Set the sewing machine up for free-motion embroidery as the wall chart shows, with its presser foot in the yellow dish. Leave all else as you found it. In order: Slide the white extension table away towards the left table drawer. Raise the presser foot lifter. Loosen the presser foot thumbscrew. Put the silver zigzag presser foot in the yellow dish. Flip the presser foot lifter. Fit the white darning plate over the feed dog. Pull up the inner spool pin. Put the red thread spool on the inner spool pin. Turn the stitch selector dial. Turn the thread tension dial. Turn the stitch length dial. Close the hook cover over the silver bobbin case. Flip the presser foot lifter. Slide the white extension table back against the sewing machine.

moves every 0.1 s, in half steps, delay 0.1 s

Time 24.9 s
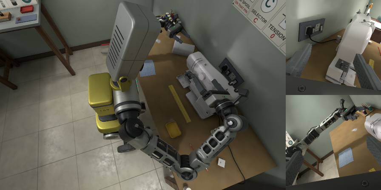C563 R569633334474515595590540518110e548677245 L573674442567515427427497432074e466669464

L463528488515518506500e495494502
L474520492510512506500e496498500
L486512497505506503500
hold
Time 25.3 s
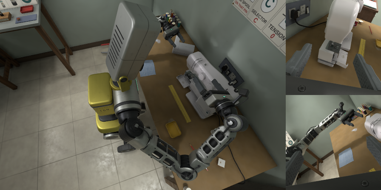C563 R569633334474515595590541518110e548676245 L565681439556527422419500442074e465668464

hold
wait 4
L500498500
hold
hold
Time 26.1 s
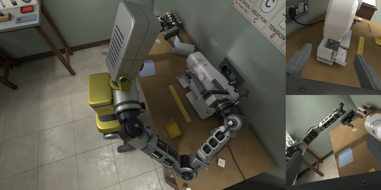C563 R569633334474515595590540518110e548676245 L564681439555527421418500443074e464668464

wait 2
R499498502
R498494508503500499500
R494490515507498499500e502500504
R492486523512496500500e504498505
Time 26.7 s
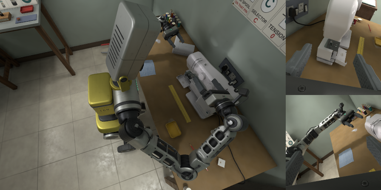C563 R568632334474515595590540518110e549676245 L564681439555527421418500443074e464668464

R489480528514496499500e505498507
R485474535518498501500e506500510
R482468540521498500500e508498514
R482464545524496502500e511496518
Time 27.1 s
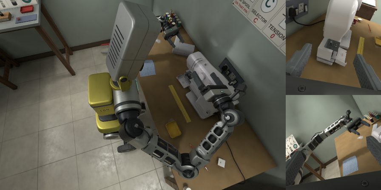C563 R566628340472505596589538524110e550676247 L564681439555527421418500443074e464668464

R481462549526498503500e511496518
R480462551527500506500e511496518
R478462552528500507500e511494520
R480462555529502510500e512494523
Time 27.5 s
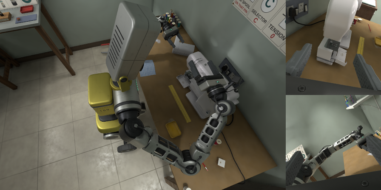C563 R562620351470487595588535532110e552675251 L564681439555527421418500443074e464668464

R482466556527506513500e511494525
R485470556523510516500e512494527
R489478556522512517500e512492527
R495488557520514518500e513488526
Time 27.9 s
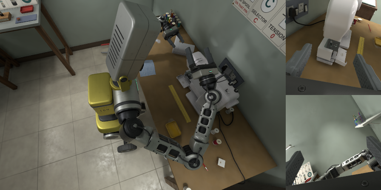C563 R558613363476466591586536536110e555673256 L564681439555527421418500443074e464668464

R500500557513518521500
R502512557508522523500
R504526558502526522500
R507542557495528520500e511484529
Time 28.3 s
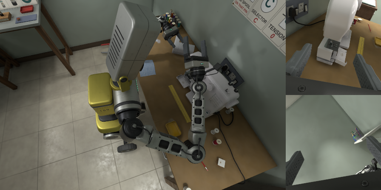C563 R557612375493454589584545529110e557671263 L564681439555527421418500443074e464668464

R508558551488530521500e508490534
R510574547482532520500e508490530
R508586539477534517500e508480530
R508596530470534513500e507478532
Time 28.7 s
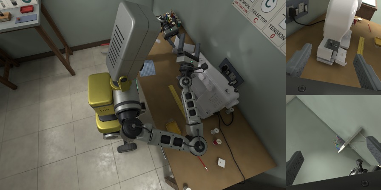C563 R559624387519462590581559507110e559669270 L564681439555527421418500443074e464668464

R505604519465534510500e507480529
R505608507462534506500e506482526
R503610495459534504500e505482528
R502608485456532500500e505482528
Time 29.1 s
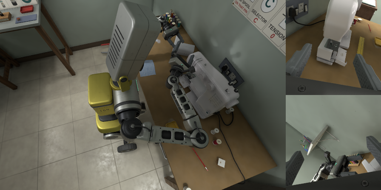C563 R560646391544486589574562473110e561665276 L564681439555527421418500443074e464668464

R501604473455530498500e503482527
R500594463455526495500
R501586457456524493500
R501576454457524491500
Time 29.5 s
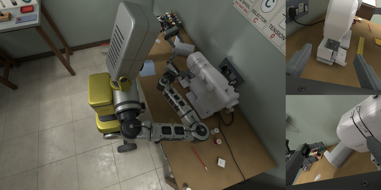C563 R560668386563512577565546440110e561662281 L564681439555527421418500443074e464668464

R502564453461522492500e501484523
R500552452464518491500
R501542454468516491500
R499534461472512493500
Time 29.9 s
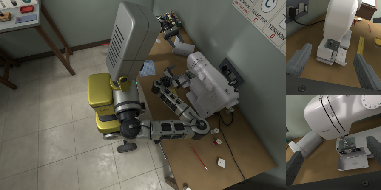C563 R560682375575528560557521420110e562659285 L564681439555527421418500443074e464668464

R501526466476510493500
R501518473482508495500
R501512482489506496500
R500506488494504499500
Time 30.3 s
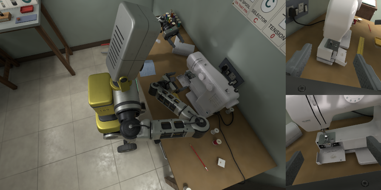C563 R560688368581533549551503414110e562658287 L564681439555527421418500443074e464668464

R500502496
R500500500500500500500
hold
hold
hold
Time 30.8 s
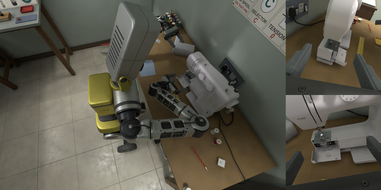C563 R560689367582534547550500413110e562658287 L564681439555527421418500443074e464668464

R501502503500500500490 L503502499500502500500
R506510510501502498500 L507508495498504499500
R513520521503506495479 L518514489497506498500
R521530535505508491500 L530526483495510497500
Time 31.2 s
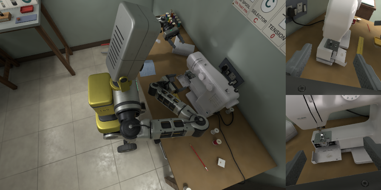C563 R561690368582533546549500413086e561659288 L566682438554526420417500444074e466670464

R525538544504510489491 L541536477493514496497
R524534539503508490500 L544540475493518496500
R516524528504506493500 L543538474493516496500
R507512513 L533528478493512496500
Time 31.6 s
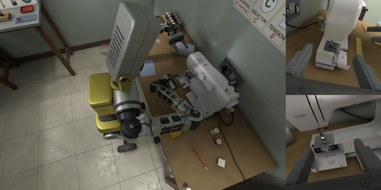C563 R566697376587526541543499410070e560664297 L574689433545521413411500454071e479680460

L520520486497508498500
R500500500 L508508493498504499500
L504502498
hold
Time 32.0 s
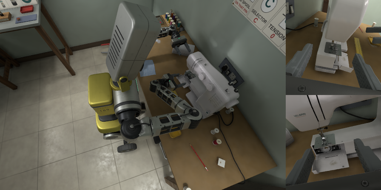C563 R566698377588525541542500409070e559666299 L578693430541517410409500459071e487684456

hold
B500500499
B503500493
B507500485
B509500482
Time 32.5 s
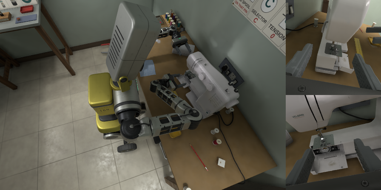C563 R568698376588524540541500409070e559665298 L580693429540517410408500460071e489684456

hold
hold
hold
hold
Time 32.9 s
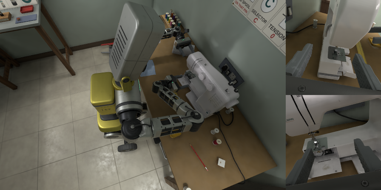C563 R571698374589525537539500408070e560665295 L584693427537517409407500462071e495684455

hold
hold
R503506511500500500495 L508508493498502499486
R507512525501498498484 L517520487497506498460
R510520540 L532534477494512499466
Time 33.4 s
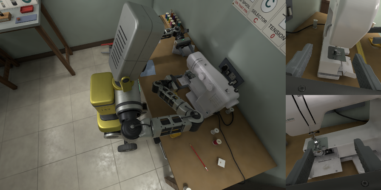C563 R571699375589525538539500408065e560666296 L585693426537517409407500463060e496685455

R510526552501498498489 L541542468494514499476
R513528558502496497500 L542544457494514499500
R512526555502496497495 L539538451495514497495
R510520543 L533524445497512498500
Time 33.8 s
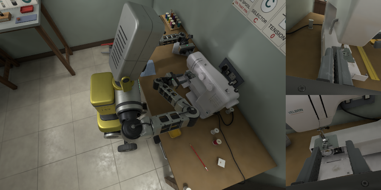C563 R573704385589522539540500408043e558669303 L592702420528512405404500472005e510687445

R507514529501498498500 L525512443498510499500
R503506515 L519506442500508500500
R500502504 L516504443502508501500
L512502454500506500500
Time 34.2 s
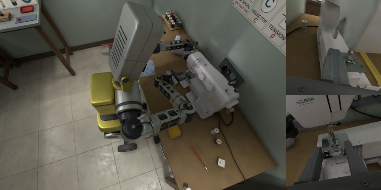C563 R575707392589521540541500409038e555671308 L598705408520510403402500480000e520687436

L509500468500504500500
L505500482
L503500495
hold
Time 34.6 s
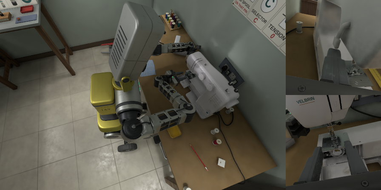C563 R575707392589521541541500409038e555672308 L600705400517510402401500483000e523687433

hold
L500494500
L500488500
L500486500
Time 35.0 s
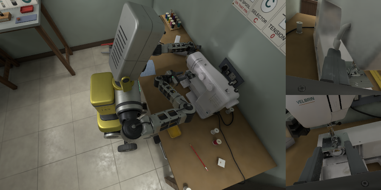C563 R575707392589521541541500409038e555671308 L600705400517510402401500483000e523687433

L502488501
L507488504500496500500
L514486508498492499500
L518482508498488499500
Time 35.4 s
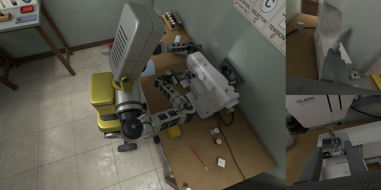C563 R575707392589521541541500409038e555672308 L601703400519511402402499481000e522687434

L520478509498484499500
L518476508498484499500
L515474506498486499500
L509474505498490499500
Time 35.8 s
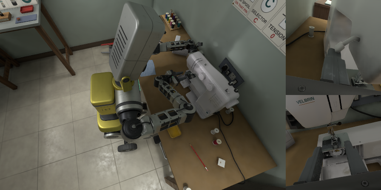C563 R575707392589521541541500409038e555671308 L606700402529511405404500470000e520687436

L503478502
L500478500498498499500
L500480500
hold
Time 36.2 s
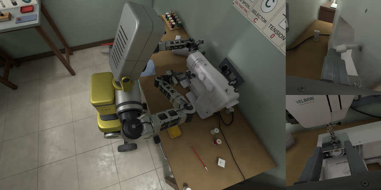C563 R575707392589521541541500409038e555671308 L607696403534511406406500466000e518687438

hold
L495498502
L491508508498500499500
L478518527
L465524545500500500500
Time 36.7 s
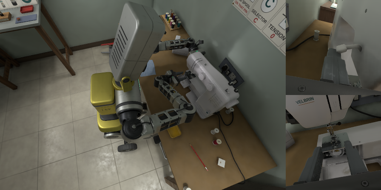C563 R575707392589521541541500409038e555671308 L607697404534510406406500466000e518687439

L457526556500498500500
L455524555500498500513
L451522539500496500500
L446522518498494499519
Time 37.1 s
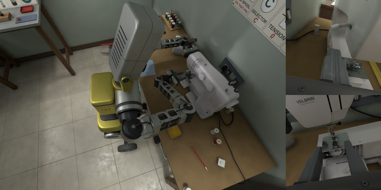C563 R575707392589521541542500409038e555671308 L598701414535510407406500465012e511689444

L447516493497494498500
L453512478497492498507
L465510476497494501500
L475506483497496501500
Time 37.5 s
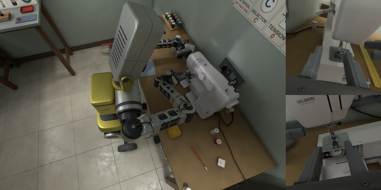C563 R575707392589521541542500409038e555671308 L588705414540508409408501460038e495694450

L489502491
hold
hold
L501502498505502491497
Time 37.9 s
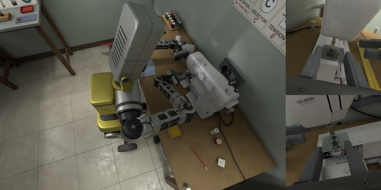C563 R575707392589521541541500409038e555671308 L584705412542508409409500458038e490695451

L502502497508502482500
L503502495515502469494
L502504492520504456485
L504502489525504443500
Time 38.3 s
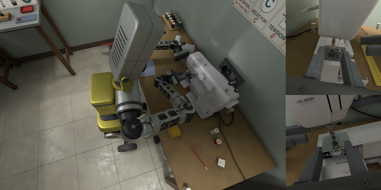C563 R575707392589521541541500409038e555671308 L585706411542508409410514460029e491696450

L505504487529506436494
L507504483531506433500
L511504481532506431500
L510502478530506434500
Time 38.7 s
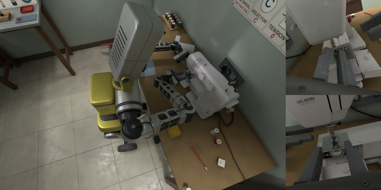C563 R575707392589521541541500409038e555671308 L586707409542508409425560471014e492699447

L511500476525504443500
L510502478520504456500
L509502480515502469500
L508502482507502483500
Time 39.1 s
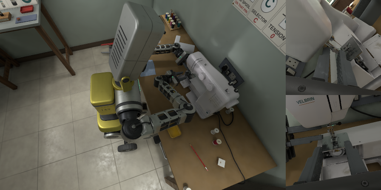C563 R575707392589521541541500409038e555671308 L588707404542508409456589488014e494703443

L507502483
L506500490500500500500
L503500495500500500493
L500500500500500500500
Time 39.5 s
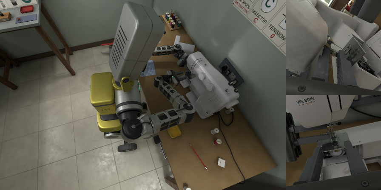C563 R575707392589521541541500409038e555671308 L590707401542508409463593491014e495704441

hold
L500498500500500500497
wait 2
L500498500495498509500
L500498500492498518500
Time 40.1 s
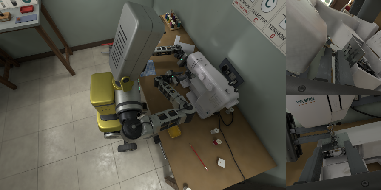C563 R575707392589521541541500409038e555671308 L590708400541508409463593491008e495704441

L500498500487498532500e499488511
L500498500480496544500
L500498500472494558500
L500498500468494569500
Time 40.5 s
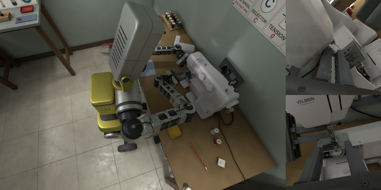C563 R575707392589521541541500409038e555671308 L590708400542508409444581482008e495702443

L500498500464492581500
L500498500460492587500
L500498500456492590500
L500498500457492593500
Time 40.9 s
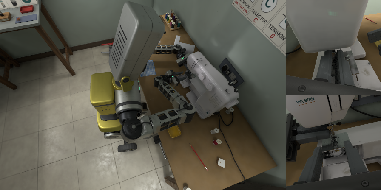C563 R575707392589521541541500409038e555671308 L590708400542508409412531462008e495699446

L500498500457492593500
L499498502457490593500
L499498502457490593500
L500498500458492591500
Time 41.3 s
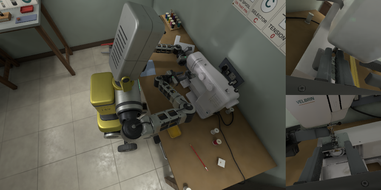C563 R575707392589521541541500409038e555671308 L590708400542508410419457459008e495696448

L500498500462494584500
L499498502466494577500
L499498502471494564500
L499498502477494549500
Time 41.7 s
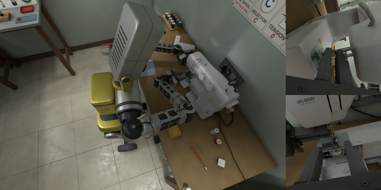C563 R575707392589521541541500409038e555671308 L590708400541508409465410476008e496692450

L499498502483496534500e500486509
L499498502490498522500
L499498502496498511500
L499498502498500503506
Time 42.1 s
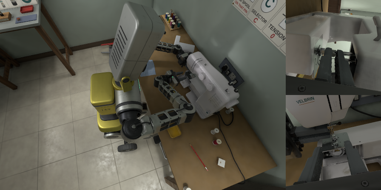C563 R575707392589521541541500409038e555672308 L590708400542508410492401488008e496690452

hold
hold
hold
L498502499501500498500
L498500499505500491500
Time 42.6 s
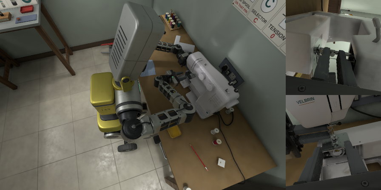C563 R575707392589521541541500409038e555672308 L590707401542508410494401489014e496690452

L498500499508502482500
L499502497515504469500
L501502498519504458500
L501502498525504443500
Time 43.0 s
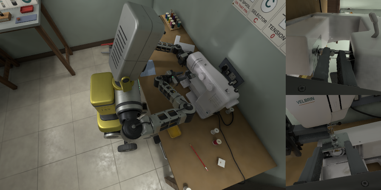C563 R575707392589521541541500409038e555672308 L590707401542508410481403483014e495690452

L501502498533506429500
L499500497539508419500
L499500497540508413500
L499502497542508409500
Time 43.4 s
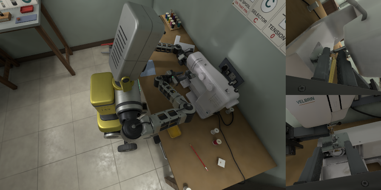C563 R575707392589521541541500409038e555672308 L590707401542508410437430465014e495694450

L499502497543508407500
L499502497543508407500
L501500498543508407500
L499500502543508407500
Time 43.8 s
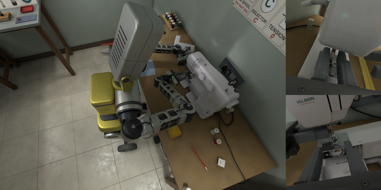C563 R575707392589521541541500409038e555672308 L590707400542507410409498458014e495698447

L500500500542508409500
L500500500538508416500
L500498500536508424500
L502500501529506436500
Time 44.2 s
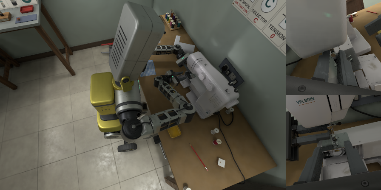C563 R575707392589521541541500409038e555672308 L590707400542508409429565473014e495702444

L500500500521504450500
L500500500515502465500
L500500500511502476500
hold
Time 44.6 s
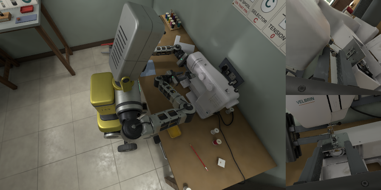C563 R575707392589521541541500409038e555672308 L590707400542508410458590488014e495704442

L500500500501500498493
hold
L500498500500500500497
hold
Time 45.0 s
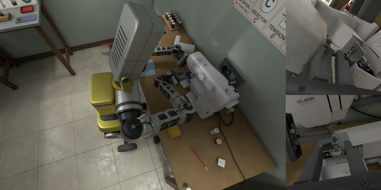C563 R575707392589521541541500409038e555672308 L590708400542508410463592491008e495704442

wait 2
L500498500496500507500
L500498500493498517500
L500498500485498531500
L500498500480496544500
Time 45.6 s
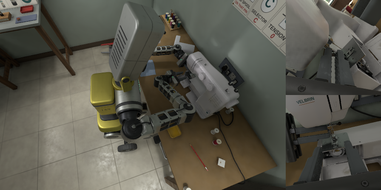C563 R575707392589521541541500409038e555672308 L590708400542508410455588487008e495704442

L500498500474494559500
L500498500468494569500e498482515
L500498500462494580500
L500498500460492587500
